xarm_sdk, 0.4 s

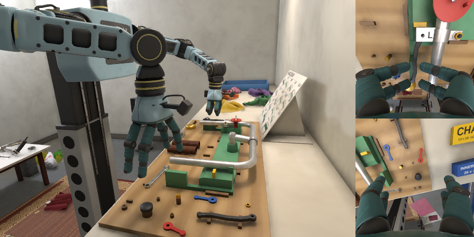R 397 -376 164, -1 0 -100, -26 -96 0, 112, tips 19 -66 131, 19 66 131, -19 66 131, -19 -66 131. L 427 242 85, -7 0 -100, -3 -100 0, 14, tips 19 15 109, 19 -15 109, -19 -15 109, -19 14 109. Base. Camera 585 -776 364, -31 91 -26, 95 30 -6
right.set_servo_cartesian([397.1, -376.2, 164.4, 180.0, 0.4, -15.3])
right.set_gripper_position(850)
right.move_thumb(18.6, -65.9, 131.1)
right.move_index(18.6, 65.9, 131.1)
right.move_middle(-18.6, 65.8, 131.2)
right.move_ring(-18.6, -65.7, 131.2)
left.set_servo_cartesian([426.7, 242.0, 85.2, 179.9, 3.8, -1.5])
left.set_gripper_position(106)
left.move_thumb(18.6, 15.2, 109.1)
left.move_index(18.6, -15.0, 108.9)
left.move_middle(-18.6, -14.7, 108.8)
left.move_ring(-18.6, 14.4, 108.6)
base.move(0.0, 0.0, 0.0)

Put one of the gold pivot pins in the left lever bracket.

right.set_servo_cartesian([397.1, -376.3, 164.4, 180.0, 0.4, -15.3])
right.move_thumb(18.6, -65.8, 131.2)
right.move_index(18.6, 65.7, 131.2)
right.move_middle(-18.6, 65.7, 131.2)
left.set_servo_cartesian([427.6, 245.9, 84.7, 179.8, 3.4, -5.8])
left.set_gripper_position(149)
left.move_thumb(18.5, 18.2, 109.1)
left.move_index(18.6, -18.0, 108.9)
left.move_middle(-18.6, -17.7, 108.8)
left.move_ring(-18.6, 18.4, 108.6)
base.move(0.1, 0.0, 0.0)
